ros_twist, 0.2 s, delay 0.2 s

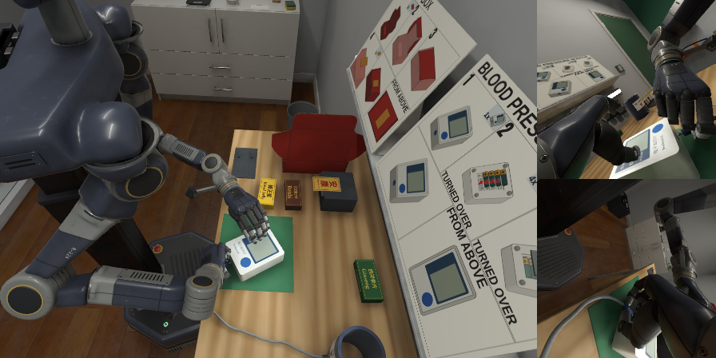R 207 -261 811, 48 11 -87, -16 99 4, 2, tips 17 35 105, 19 57 108, 6 45 62, -10 43 56, -22 42 51. L 294 -229 880, 19 -68 -71, -19 68 -71, 54, tips 15 -12 124, 21 -81 126, 4 -82 125, -12 -82 122, -27 -84 109. Base. Camera 187 -625 1606, 23 61 -76, 95 -32 3

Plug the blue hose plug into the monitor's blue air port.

right_twist: {linear: {x: 0.008, y: 0.002, z: 0.003}, angular: {x: 0.00, y: 0.00, z: 0.00}}
right_gripper: {position: 0.000}
right_thumb: {thumb_x: 0.000, thumb_y: 0.000, thumb_z: 0.000}
right_index: {index_x: 0.000, index_y: 0.000, index_z: 0.000}
right_middle: {middle_x: 0.000, middle_y: 0.000, middle_z: 0.000}
right_ring: {ring_x: 0.000, ring_y: 0.000, ring_z: 0.000}
right_little: {little_x: 0.000, little_y: 0.000, little_z: 0.000}
left_twist: {linear: {x: 0.000, y: 0.000, z: 0.000}, angular: {x: 0.00, y: 0.00, z: 0.00}}
left_gripper: {position: 0.054}
left_thumb: {thumb_x: 0.000, thumb_y: 0.000, thumb_z: 0.000}
left_index: {index_x: 0.000, index_y: 0.000, index_z: 0.000}
left_middle: {middle_x: 0.000, middle_y: 0.000, middle_z: 0.000}
left_ring: {ring_x: 0.000, ring_y: 0.000, ring_z: 0.000}
left_little: {little_x: 0.000, little_y: 0.000, little_z: 0.000}
cmd_vel: {linear: {x: 0.000, y: 0.000}, angular: {z: 0.00}}
